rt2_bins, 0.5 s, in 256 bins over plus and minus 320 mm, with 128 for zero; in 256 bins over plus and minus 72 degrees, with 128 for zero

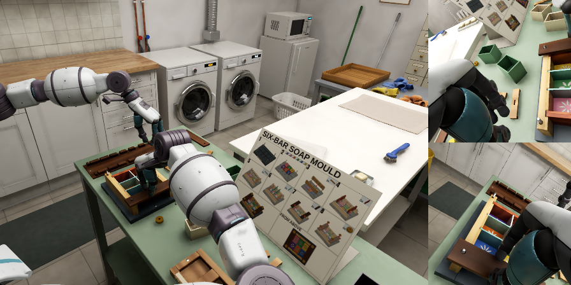R 620 -71 93, -4 2 -100, 28 96 1, 6, tips 21 40 154, 24 77 155, 9 56 78. L 805 105 134, 0 0 -100, -34 94 0, 13, tips 21 -41 153, 34 -74 154, 9 -74 155. Base. Camera 116 -646 728, 72 46 -52, 56 -83 4

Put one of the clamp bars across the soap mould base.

0 128 127 128 128 128 128 255 128 128 128 128 128 128 128 128 128 128 128 128 128 128 128 226 128 128 128 128 128 128 128 128 128 128 128 128
